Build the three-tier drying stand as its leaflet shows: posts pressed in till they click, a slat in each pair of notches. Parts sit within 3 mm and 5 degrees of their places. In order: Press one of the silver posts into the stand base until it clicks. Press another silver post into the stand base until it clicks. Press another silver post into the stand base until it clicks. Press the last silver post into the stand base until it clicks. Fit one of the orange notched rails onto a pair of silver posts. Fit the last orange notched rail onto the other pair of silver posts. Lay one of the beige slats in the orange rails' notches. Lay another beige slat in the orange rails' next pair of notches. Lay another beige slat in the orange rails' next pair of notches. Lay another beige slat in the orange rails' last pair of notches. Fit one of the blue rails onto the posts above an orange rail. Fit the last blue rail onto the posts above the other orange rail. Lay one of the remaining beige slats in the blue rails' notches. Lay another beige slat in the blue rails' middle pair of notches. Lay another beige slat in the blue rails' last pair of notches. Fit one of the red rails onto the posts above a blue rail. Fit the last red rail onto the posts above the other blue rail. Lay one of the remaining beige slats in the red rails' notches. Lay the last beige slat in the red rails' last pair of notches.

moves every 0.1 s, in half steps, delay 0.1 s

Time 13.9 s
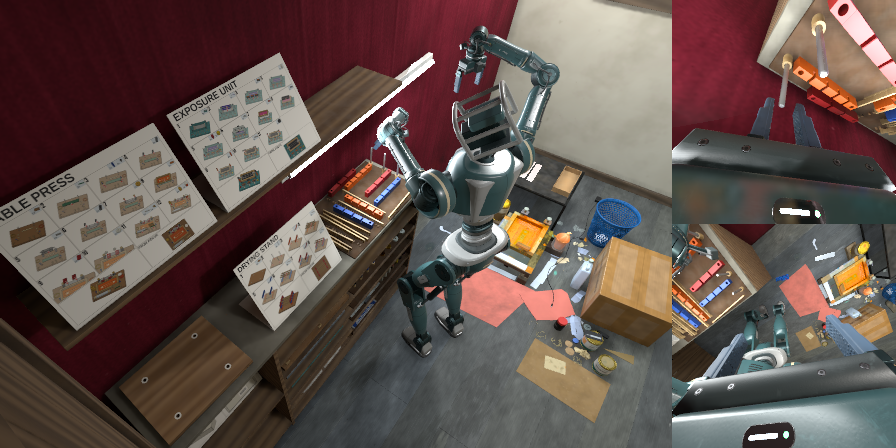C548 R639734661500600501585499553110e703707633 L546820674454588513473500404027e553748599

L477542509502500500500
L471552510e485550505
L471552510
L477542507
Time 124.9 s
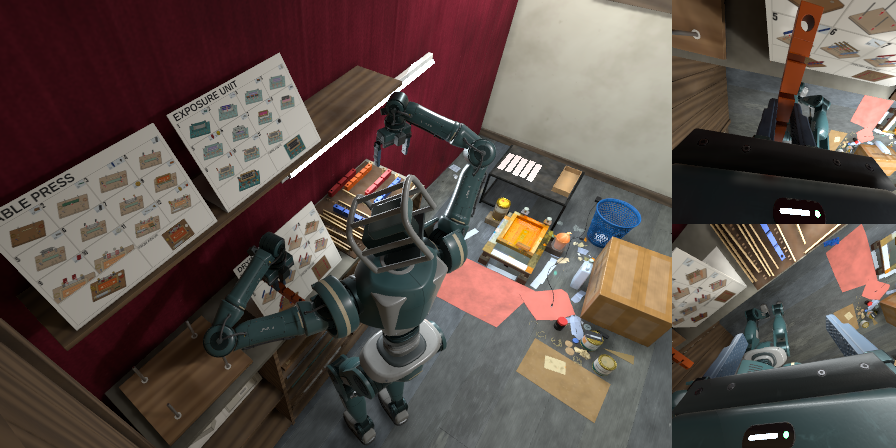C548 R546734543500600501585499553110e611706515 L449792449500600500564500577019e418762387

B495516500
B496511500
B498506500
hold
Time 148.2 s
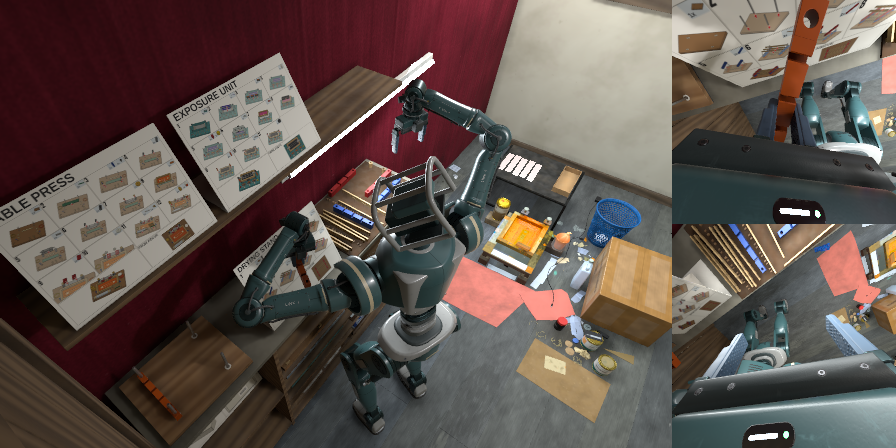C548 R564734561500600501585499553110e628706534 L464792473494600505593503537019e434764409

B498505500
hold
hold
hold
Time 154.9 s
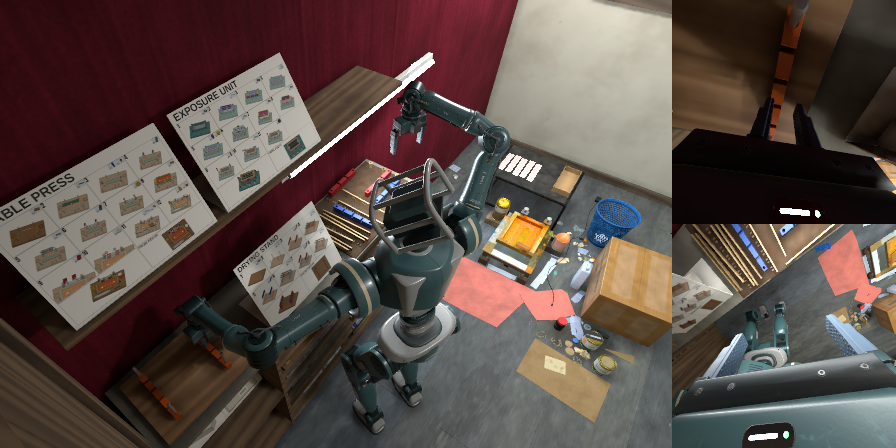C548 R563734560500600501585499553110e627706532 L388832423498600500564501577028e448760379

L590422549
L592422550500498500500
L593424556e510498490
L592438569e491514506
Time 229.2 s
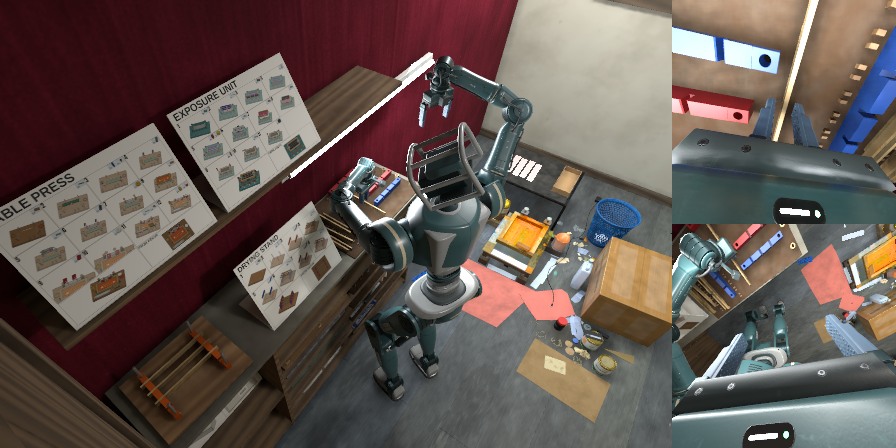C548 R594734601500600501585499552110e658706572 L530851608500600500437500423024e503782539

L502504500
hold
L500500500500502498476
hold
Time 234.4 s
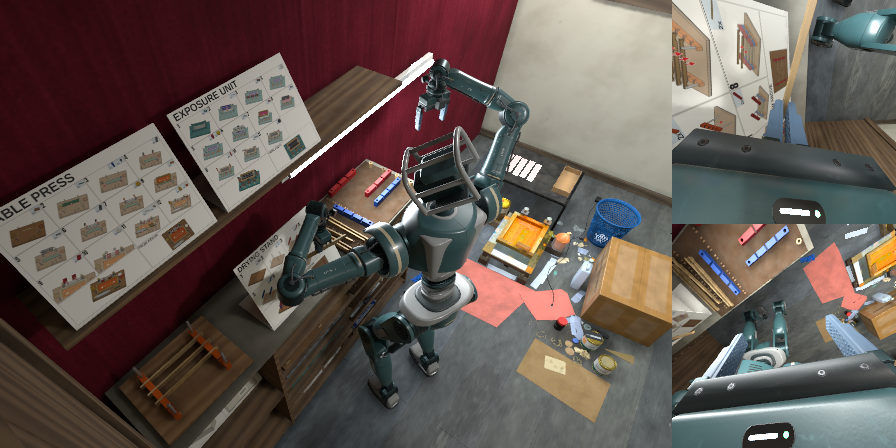C548 R589734595500600501585500552110e652706566 L480811501500600500558500419004e462767429

B489534500
B488537500
B488537500
B488536500
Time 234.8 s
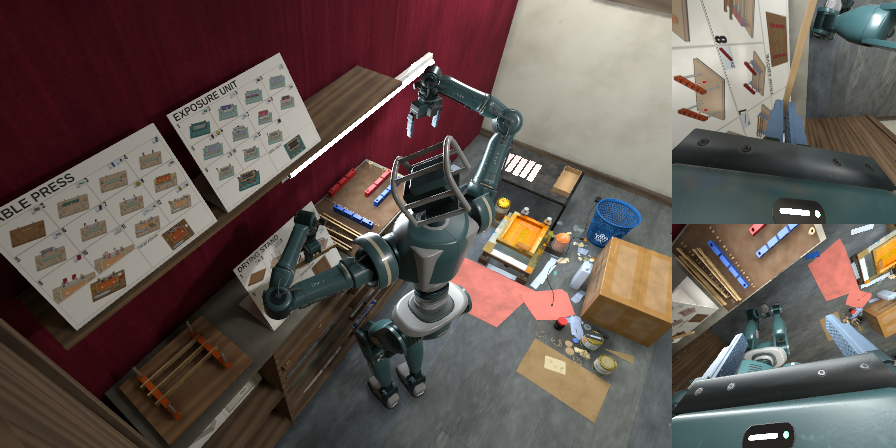C548 R579734583500600501585500552110e643706554 L470811489500600500558500419004e453767417

B488536500
B488534500
B489531500
B491527500
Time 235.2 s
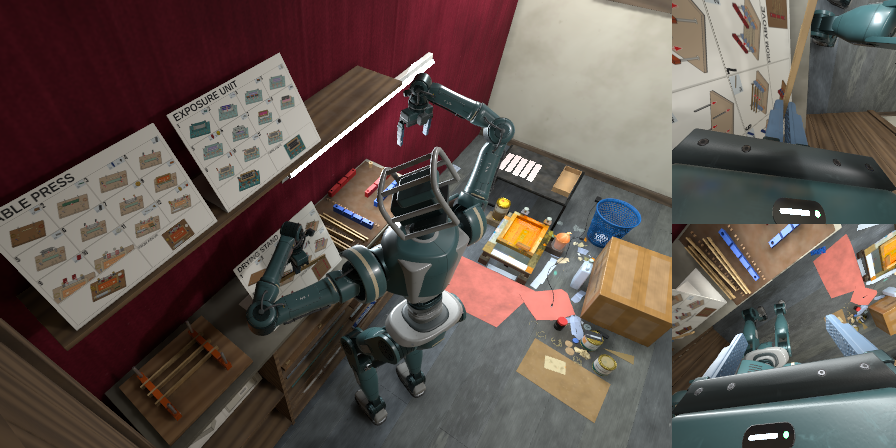C548 R569734571500600501585499552110e633706542 L460811477500600500558500419004e443767405

B492523500
B494518500
B496512500
B498506500
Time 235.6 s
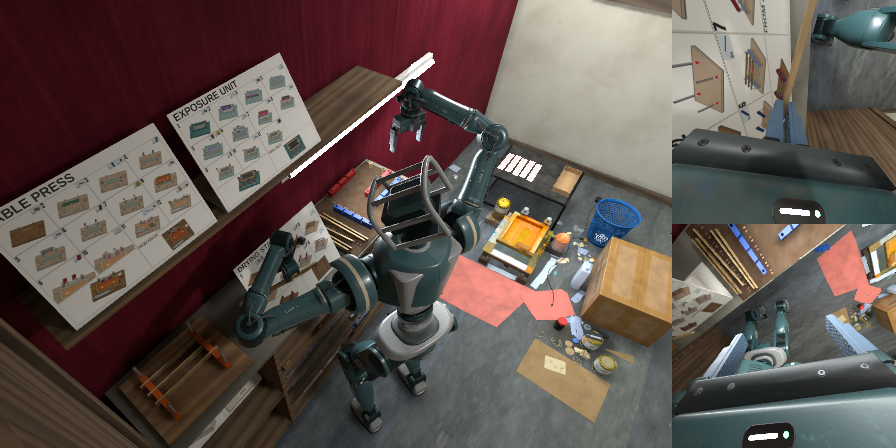C548 R562734562500600501585499552110e626706534 L453811468500600500558501419004e436767396

hold
hold
hold
hold
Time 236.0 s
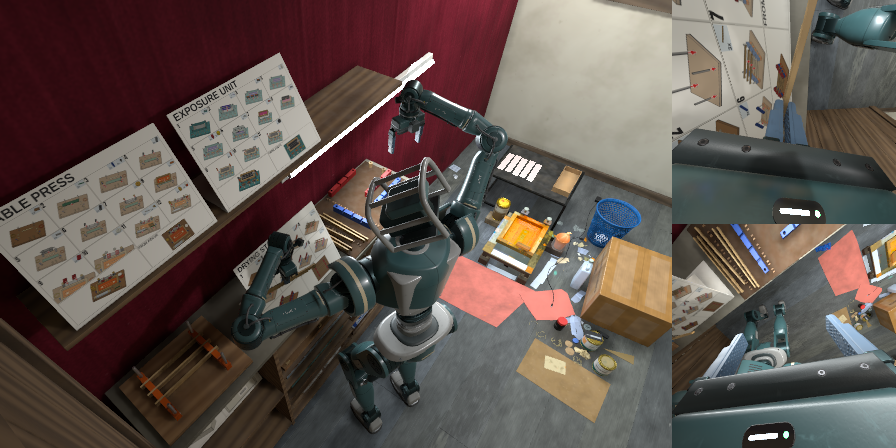C548 R561734561500600501585499552110e625706532 L452811467500600500558501419004e435767395

L489500488
L476502475500498500500
L457502454500494500500
L442504439500492500500
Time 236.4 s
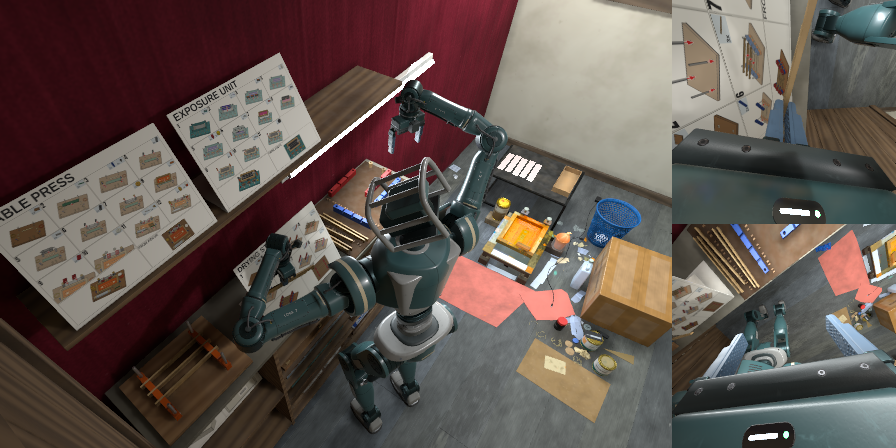C548 R561734561500600501585500552110e625706532 L450811465500600500559500419004e437767392

L426508422500492500500
L415512410500492500500
L412516405500490500500e564502435
L410518405498490500500e554504449
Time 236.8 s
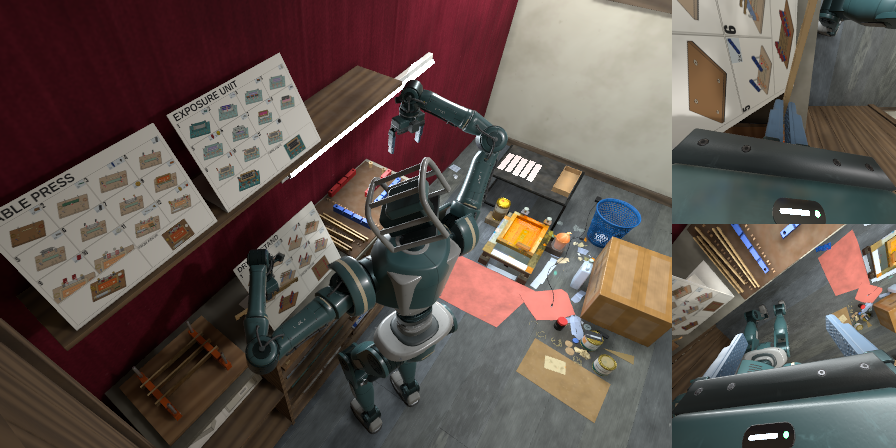C548 R561734561500600501585500552110e625706532 L435812449500600501563501422004e449766376

L410518405498492500500e545502462
L410516405498492500500e533496474
L410514405500490502500e521500485
L410516405500490502500e512502491
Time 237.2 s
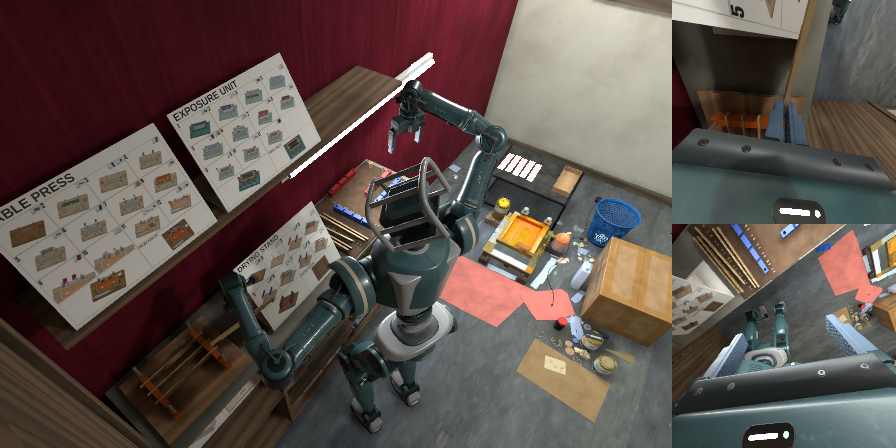C548 R561734561500600501585500552110e625706532 L416816429500600500568500427004e459766367

L408520407500490502500
L409528409500490500500
L414542414498492500500e482504512
L419552419498492500500e474508520
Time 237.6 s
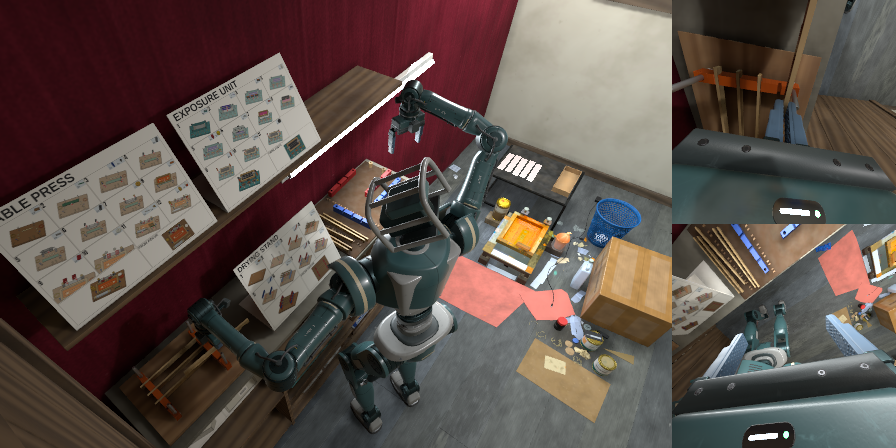C548 R561734561500600501585500552110e625706532 L397820408500600501574500432004e460766367

L430554431500492502500e472508520
L443550447500494502500e472506520
L462538467e477504517
L478526482e484502512
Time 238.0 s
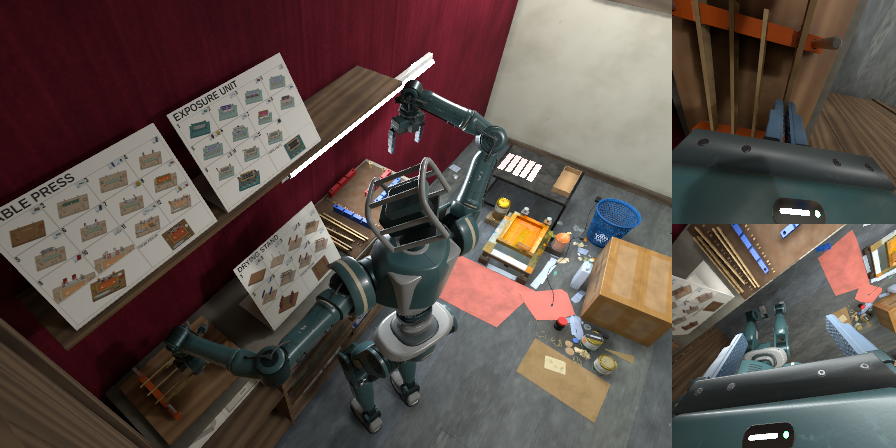C548 R561734561500600501585499552110e625706532 L383831392500600501577500436004e454767371

L489514494e491502508
hold
hold
hold
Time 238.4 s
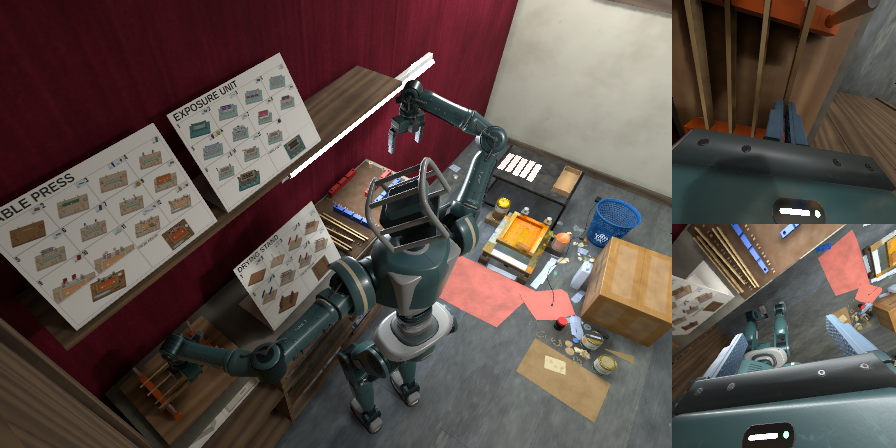C548 R561734561500600501585499552110e625706532 L380835390500600500577501436004e452768373

hold
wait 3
L502512500
L502522500
L500526500498500500500
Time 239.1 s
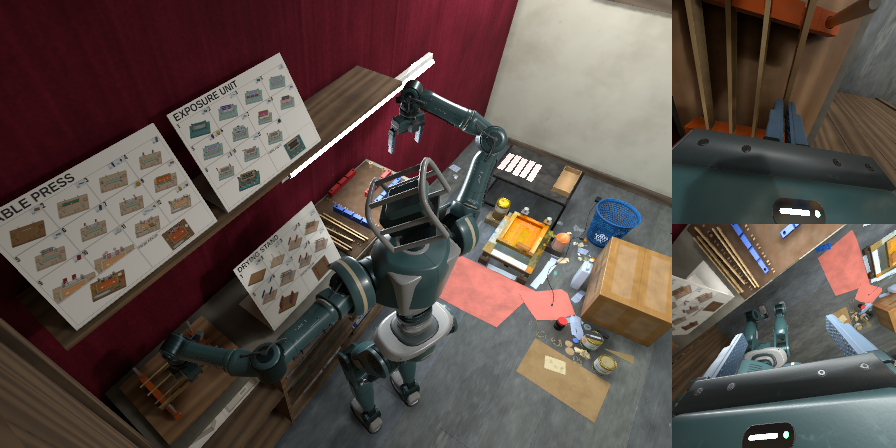C548 R561734561500600501585499552110e625706532 L380836390500600500577501436004e452768373

L500522500
L500522500
L500522500
L500520500
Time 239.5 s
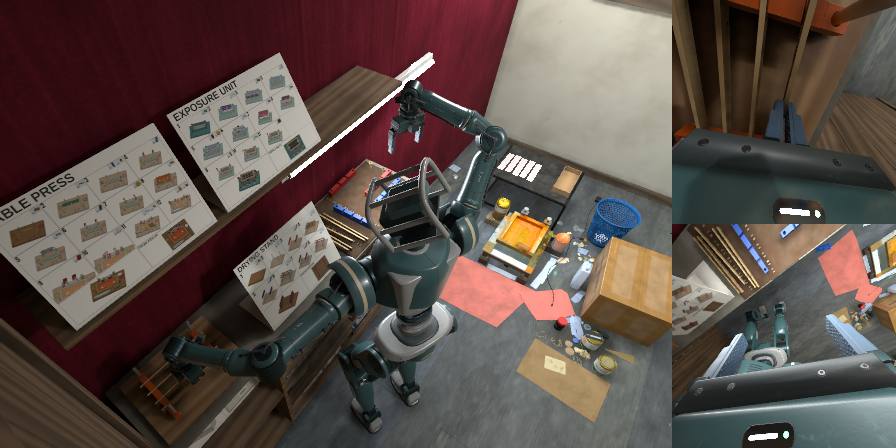C548 R561734561500600501585499552110e625706532 L380841390499600499577500436004e451768374

L500518500
L500512500
hold
hold
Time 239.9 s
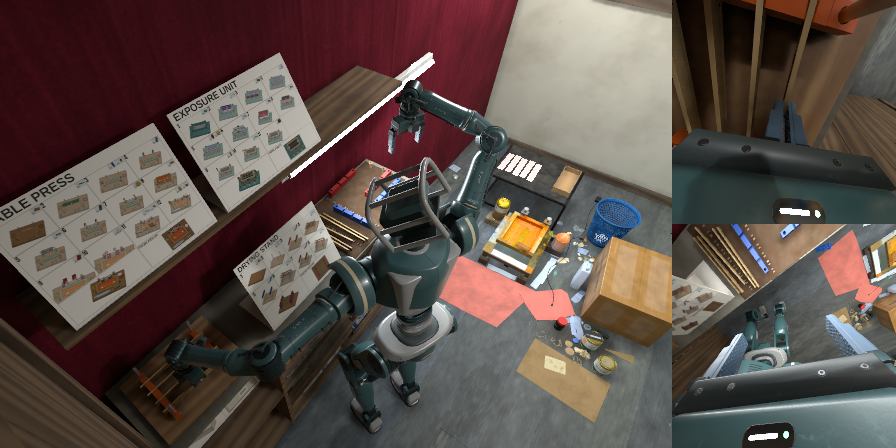C548 R561734561500600501585499552110e625706532 L380844390500600500577500436004e450768375

L500500500500500500514
hold
hold
hold
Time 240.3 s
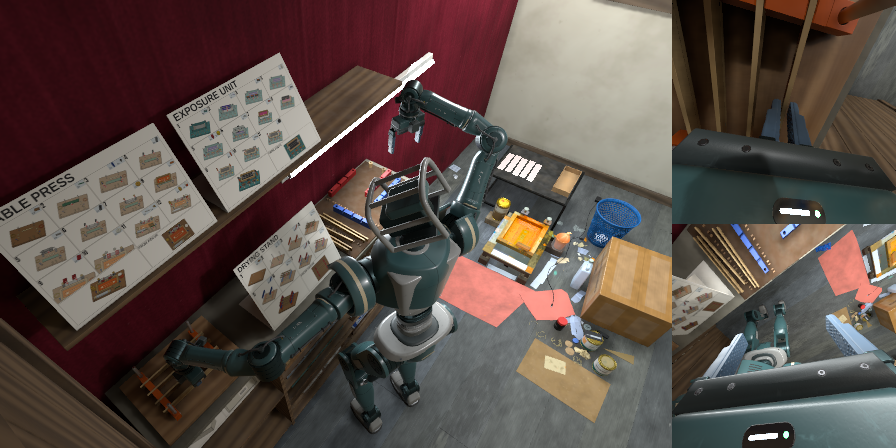C548 R561734561500600501585499552110e625706532 L380844390500600500577500436015e450768375

hold
hold
L500482500
L503462503500498500506
L518442519500496500500e519496482
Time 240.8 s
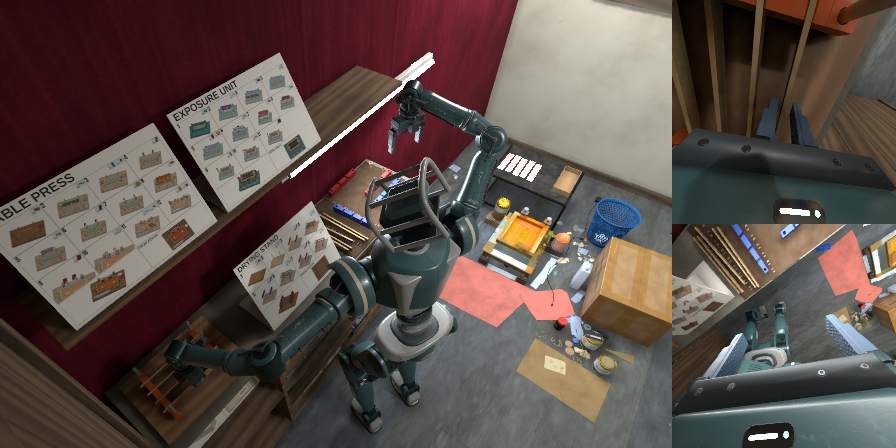C548 R561734561500600501585499552110e625706532 L380843390500600500577500436018e451768374

L537430537500492500515e529500473
L555420558500486500500
L571420575500482500504
L582432587500480500500
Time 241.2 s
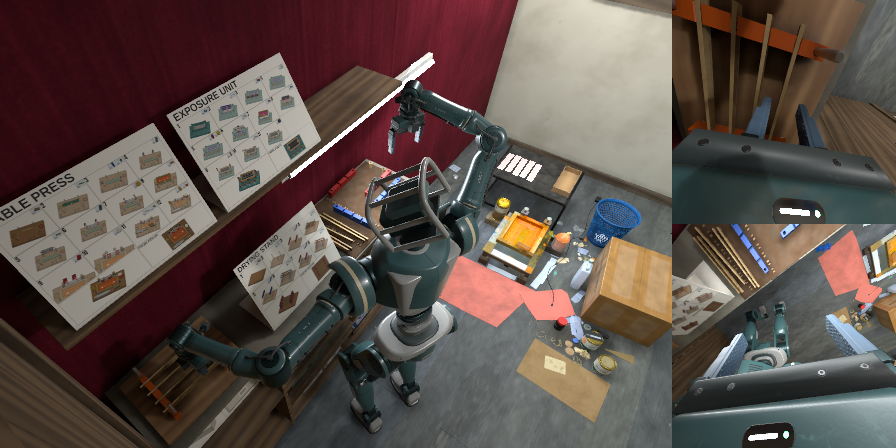C548 R561734561500600501585499552110e625706532 L387829397499600500581501441035e456767369

L588446595500478498500e516498488
L593460600500476498500e502502500
L596470602500476498500e495504503
L598474604500476498500
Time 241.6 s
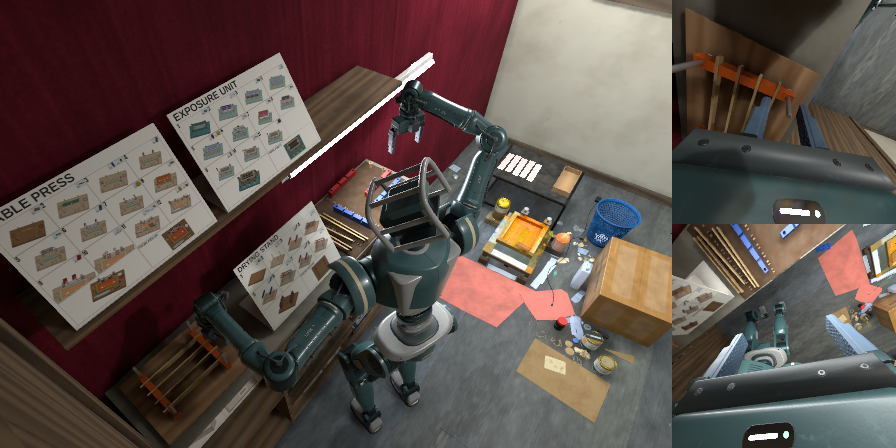C548 R561734561500600501585499552110e625706532 L405817417499600500589501454037e460766366

L597476606502478498500
L595482606502480498500
L594488611502482498500
L594494613502482498500
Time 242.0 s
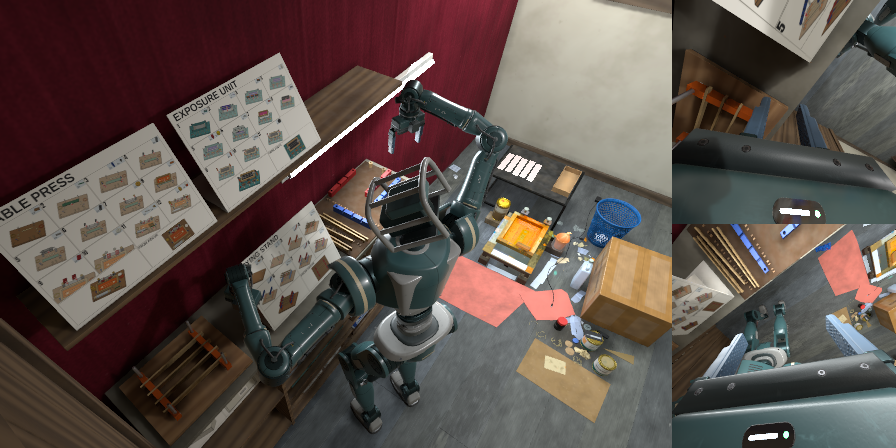C548 R561734561500600501585499552110e625706532 L424811439499600500595501469037e455765371

L592498611502482498500
L581498601500484500500
L568500588500488498500
L550502563502492498500
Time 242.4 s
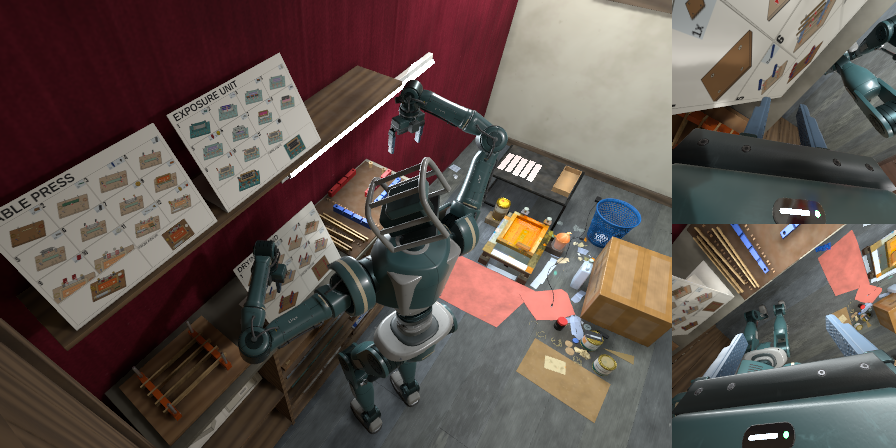C548 R561734561500600501585499552110e625706532 L443810461499600499598501482037e440766388

L531500540502494498500
L516500519
L506500507
hold
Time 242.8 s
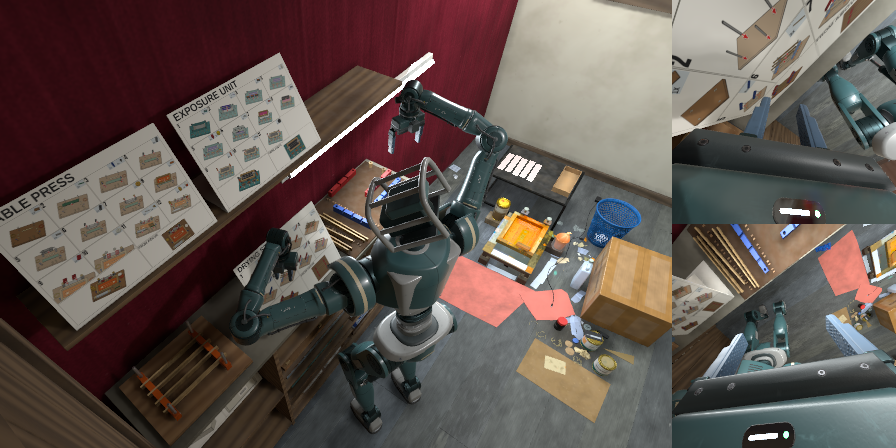C548 R561734561500600501585499552110e625706532 L450810471500600500599500486037e433767399

hold
B501498500
B502492500
B505483500
B507476500
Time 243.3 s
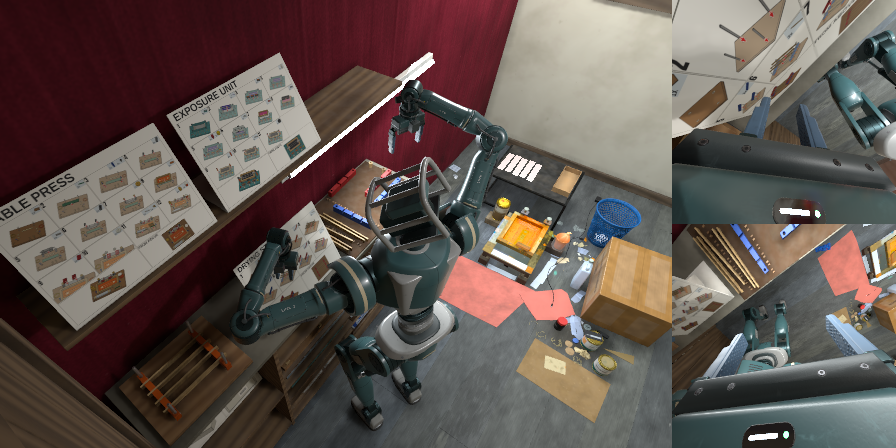C548 R562734562500600501585499552110e626706533 L451811472500600500599500486037e434767400

B509471500
B509469500
B509470500
B508474500
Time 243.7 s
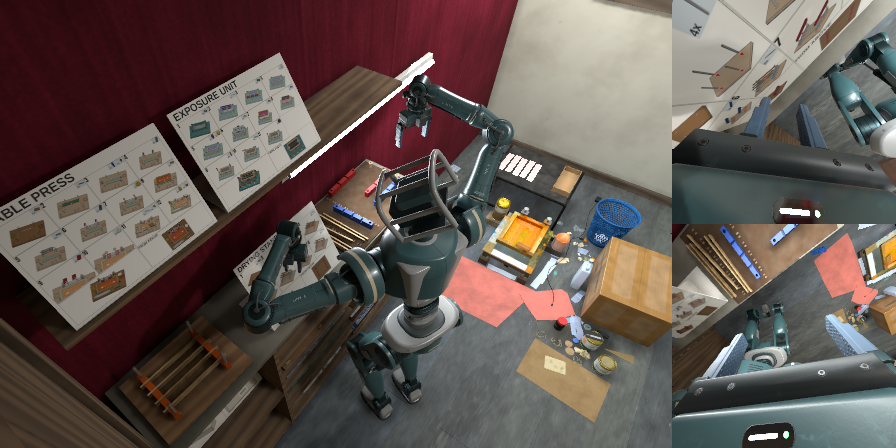C548 R570734571500600501585499552110e634706542 L459810481500600500599500486037e442767409

B506480500
B504488500
hold
hold
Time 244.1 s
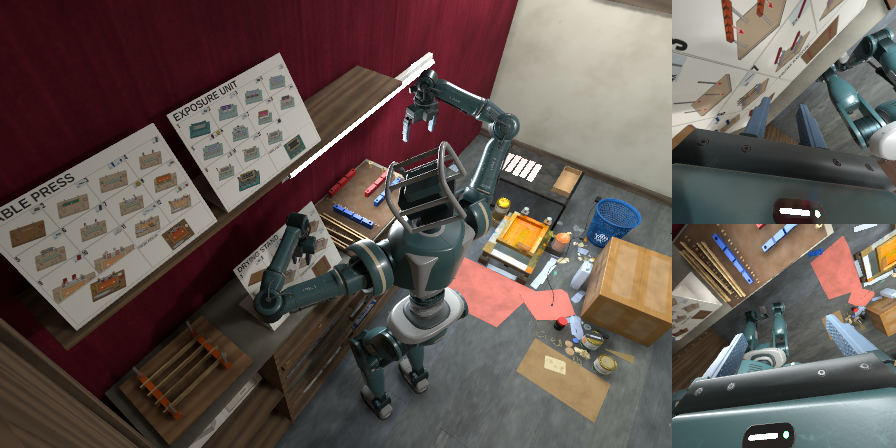C548 R576735579500600500585500552110e640706549 L465810488500600500599500486037e448767416

hold
hold
hold
hold
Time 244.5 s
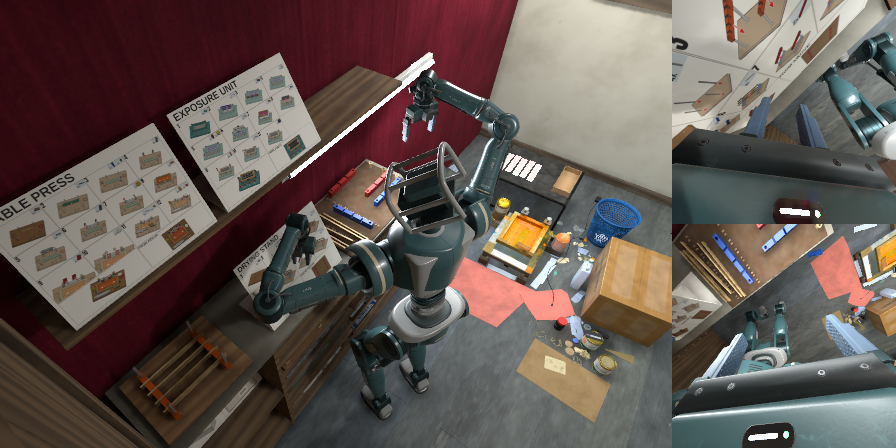C548 R576734578500600501585499552110e640706549 L465810488500600500599500486037e448767416

hold
L511500512500496500500
L523500530500492500500
L541500555500486500500
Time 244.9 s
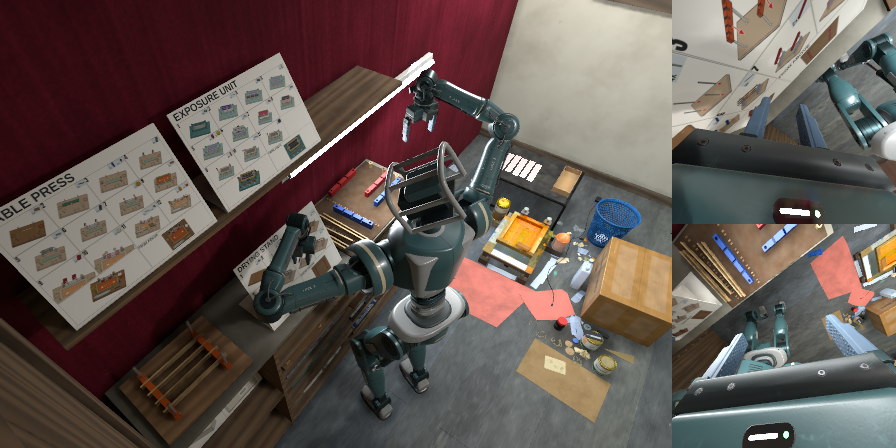C548 R576734578500600501585499552110e640706549 L466810489500600500599500487037e447767417

L557500574500480500500
L573500593500474500500
L580500603500470500500
L583500611502468500500e504502659
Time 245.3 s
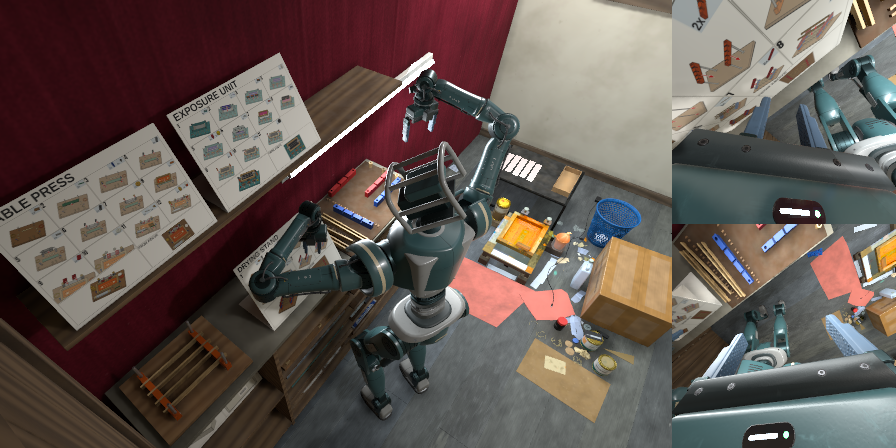C548 R576734578500600501585499552110e640706549 L477810503500600499600500501037e442769439

L583500611502468500500e521496653
L580500614502466500500e536494646
L574500617502462500500
L566500623502458500500
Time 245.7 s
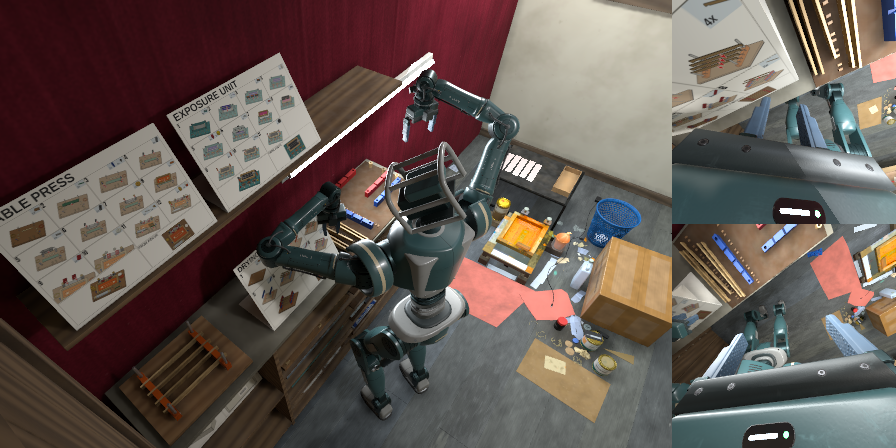C548 R576734578500600501585499552110e640706549 L494811527500600499597500524037e445769472

L556504627500456500500
L548516629502452500500
L542532626502452500500
L534556619502456500500
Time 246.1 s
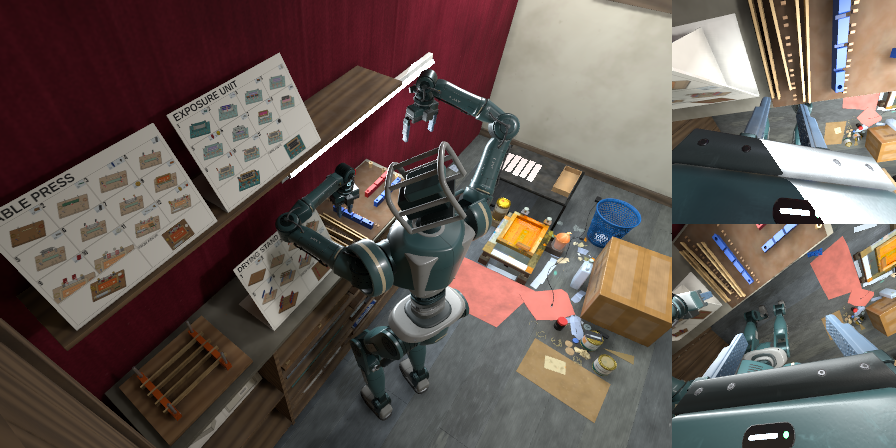C548 R576734578500600501585499552110e640706549 L507812553500600499584500554037e459769497

L530574610502460500500
L526580591502462502500
L520572571502468502500
L511554551504480499500
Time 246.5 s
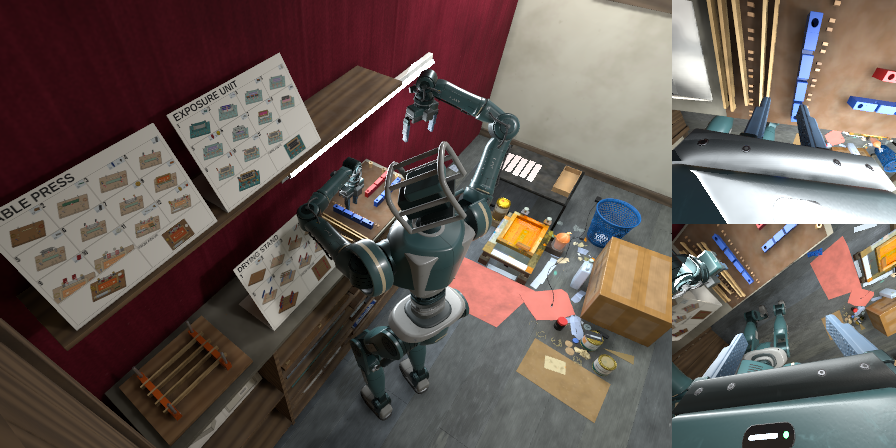C548 R576734578500600501585499552110e640706549 L514825576500600499565501576037e476774512

L505538532
L499520515
hold
hold
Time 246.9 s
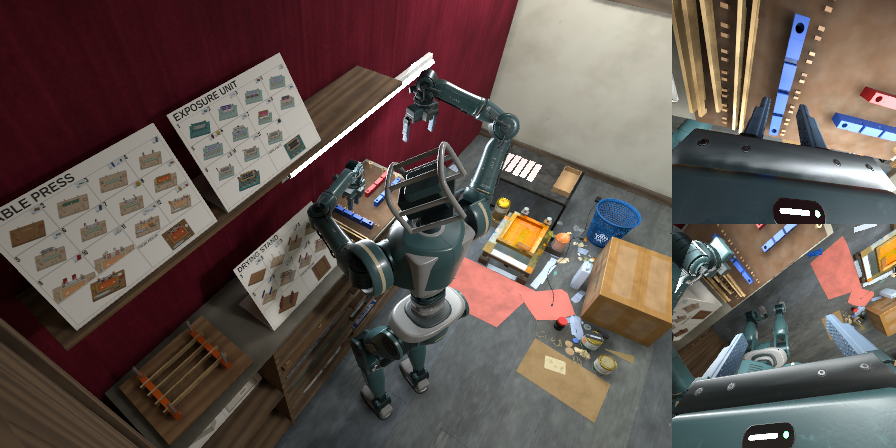C548 R576734578500600501585499552110e640706549 L516834583500600500558500582037e484777516

hold
hold
hold
hold
L500514500
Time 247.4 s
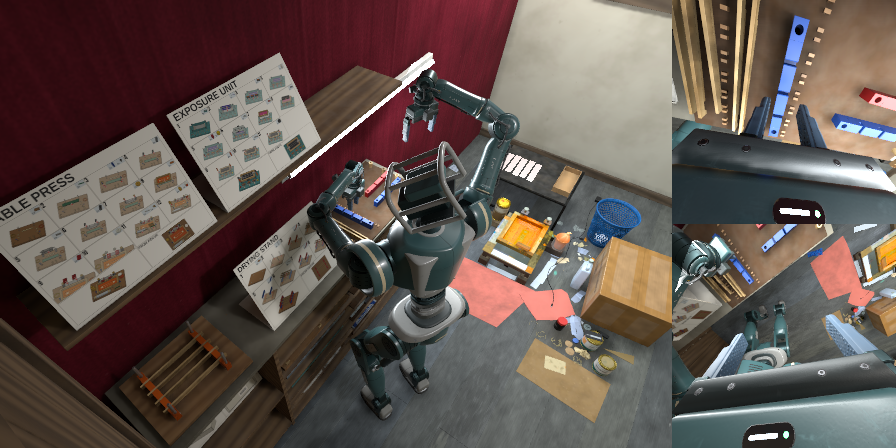C548 R576734578500600501585499552110e640706549 L516834583500600500558500582037e483777516

L502530498500500502500
L502550498
L502562498
L500560500
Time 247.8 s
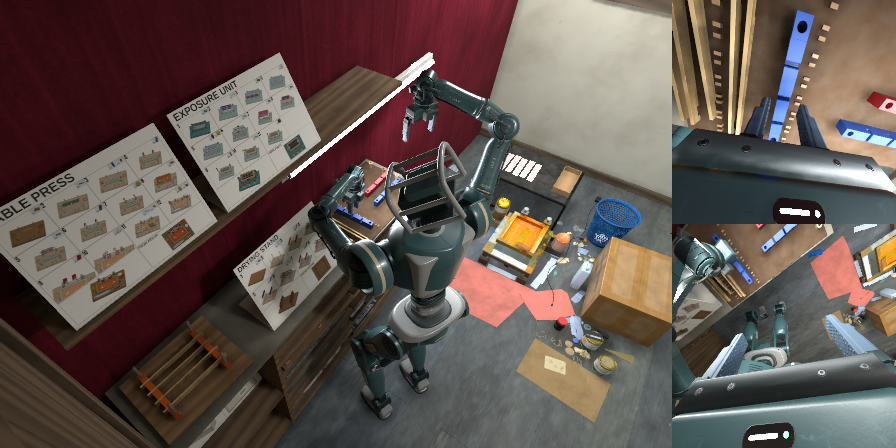C548 R576734578500600501585499552110e640706549 L516841583499600500558500581037e484780515

L500548500
L500532500
L500520500
L500510502
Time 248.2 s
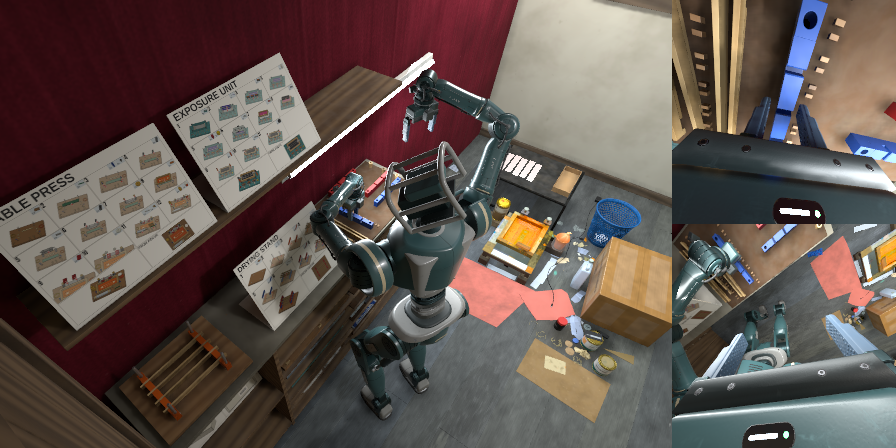C548 R576734578500600501585499552110e640706549 L516851583499600500558500581037e485785515

hold
hold
L500500498500500500462
hold
hold
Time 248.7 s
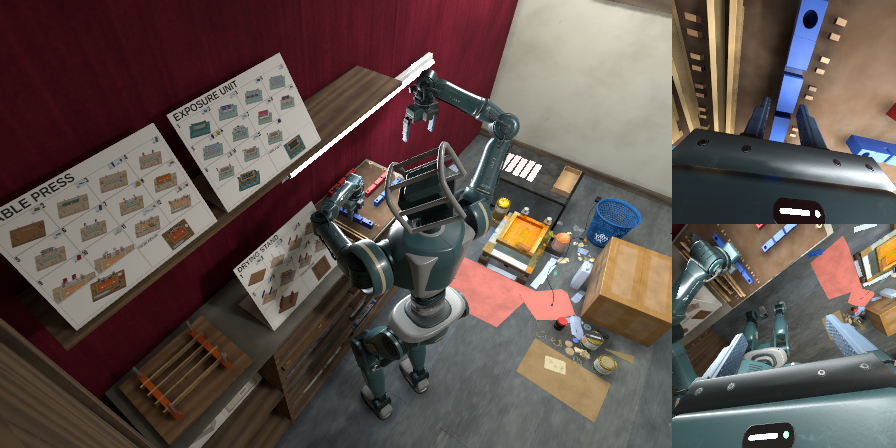C548 R576734578500600501585499552110e640706549 L516851583499600500558500581037e486786515

hold
hold
hold
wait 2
L500484500
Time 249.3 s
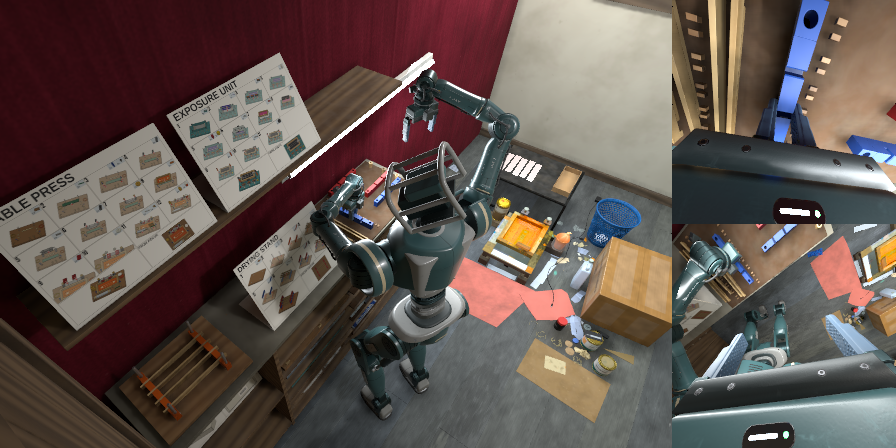C548 R576734578500600501585499552110e640706549 L516851583499600500558500581019e485786515

L500468500
L499450496
L501438485
L501434469
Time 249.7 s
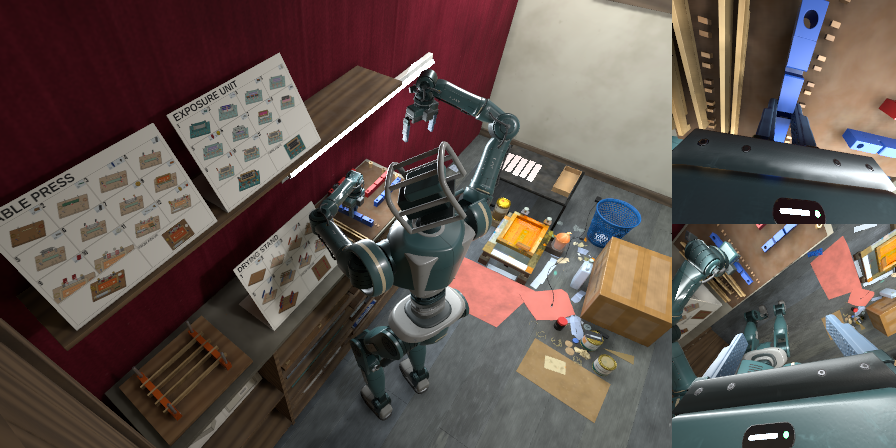C548 R576734578500600501585500552110e640706549 L516846582499600501558500581019e484783515

L502432453498502500500
L504426434498504500500
L506416417
L506412407498502500500
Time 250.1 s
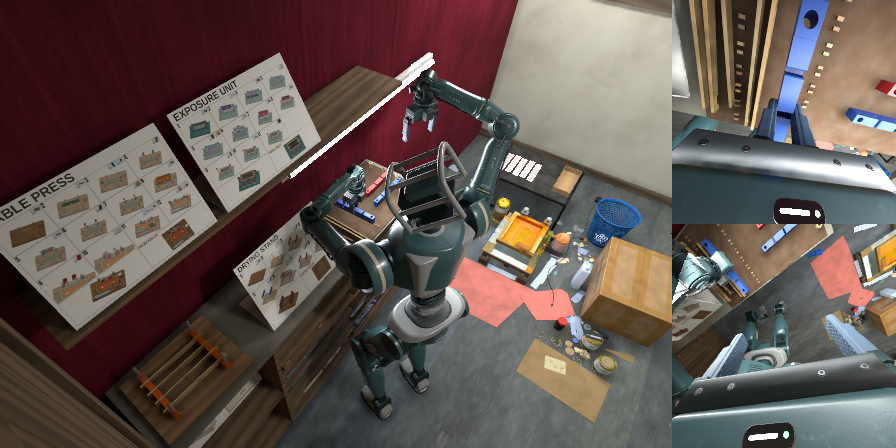C548 R576734578500600501585500552110e640706549 L517831573499600501559500581019e475777511

L506412405498504500500
L505412403e455452463
L501414402498504500500e460436459
L488424398e453438445
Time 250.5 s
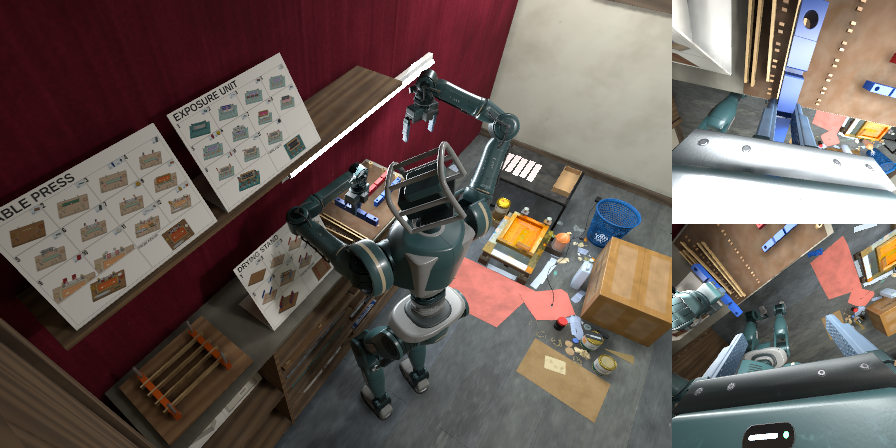C548 R576734578500600500585500552110e640706549 L518812553499600501561500579019e464768503

L475440395498504498500e450442429
L465460405e450456423
L460476421498502498500e458480429
L465490444
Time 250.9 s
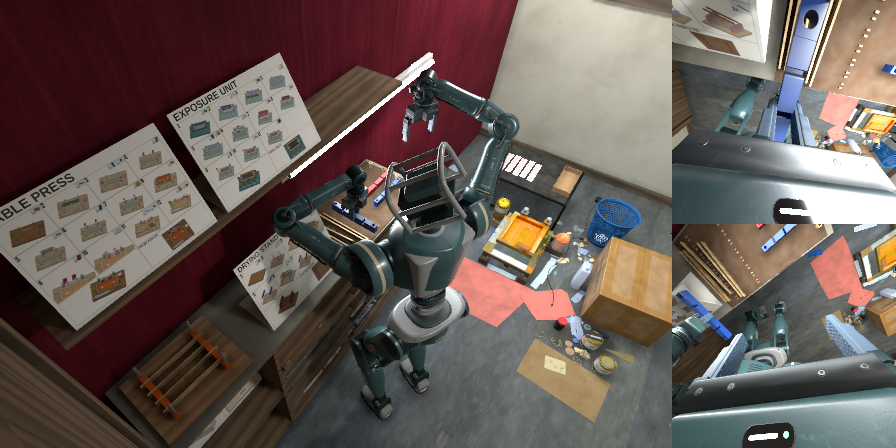C548 R576734578500600501585500552110e640706549 L514799532500600501563499578019e454756489

L476496466498502500500
L488500484
hold
hold
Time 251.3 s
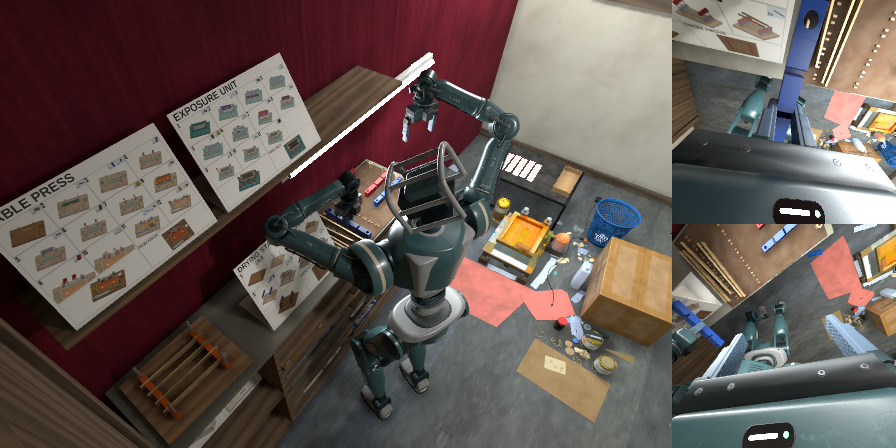C548 R576734578500600501585500552110e640706549 L509798524500600500564500577019e450756480

hold
B499502500
B498505500
B496511500
B494517501
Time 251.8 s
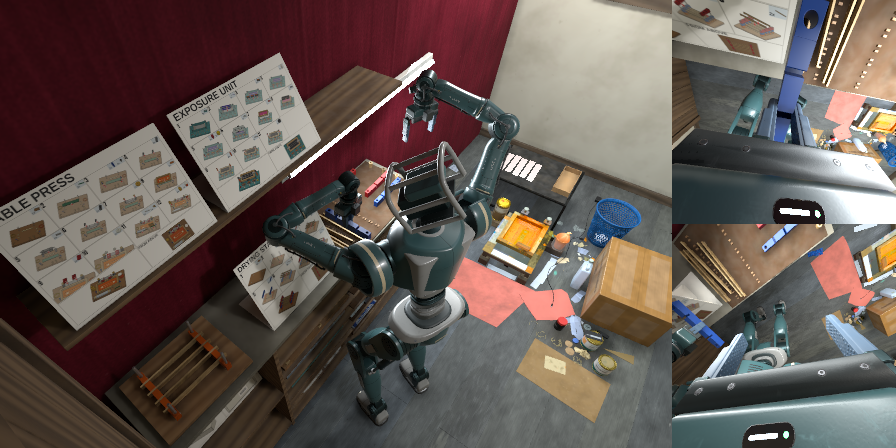C548 R576735578500600500585500552110e639706548 L508798523500600500564500577019e449756480

B492522501
B491526501
B490531501
B488534501
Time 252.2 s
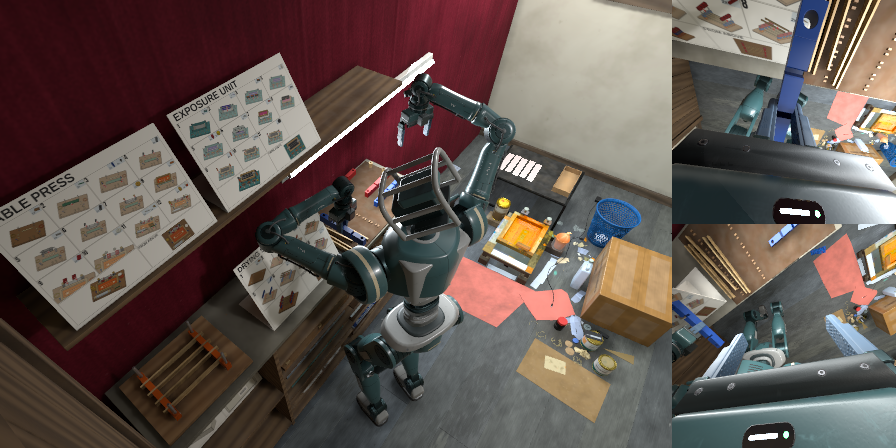C548 R570734570500600501585500552110e633706541 L503798516500600500563500577019e443756472

L498500498 B487536501
B487536501
B487537501
B487536501
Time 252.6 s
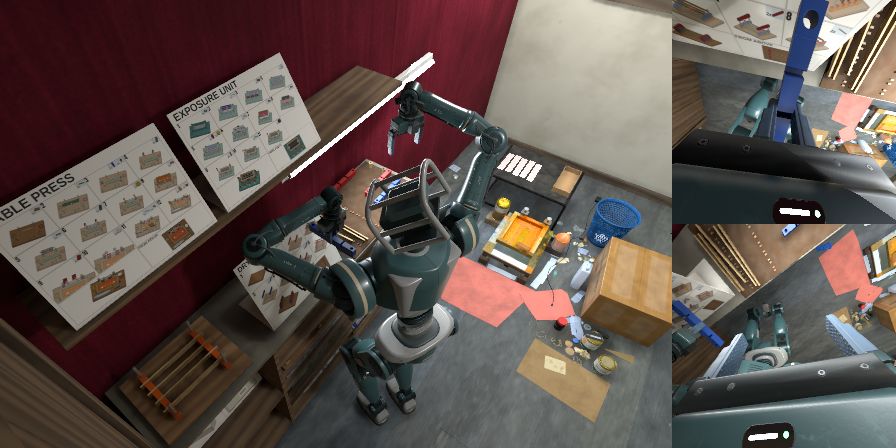C548 R559734558500600501585499553110e623706529 L492798503500600500563500578019e433756459

B488534501
B489532501
B490529501
B491525501
